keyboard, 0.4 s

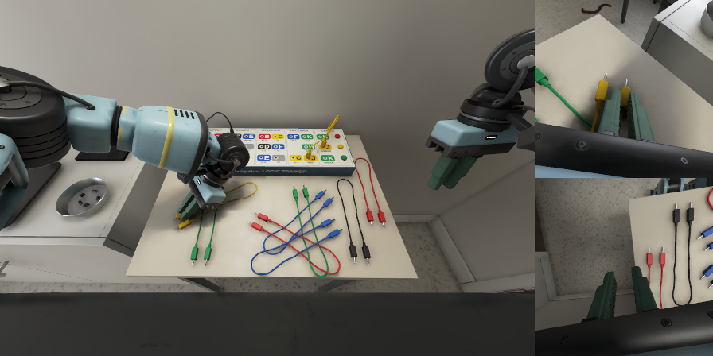R 350 308 214, 3 95 -30, -100 1 -9, 22. L -217 449 217, -64 64 -42, -55 0 84, 11. Base. Head 0 54. Camera 1264, 0 81 59, 100 0 0

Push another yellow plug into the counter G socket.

L> d23 r54 s4 i4 q2 l5 x11
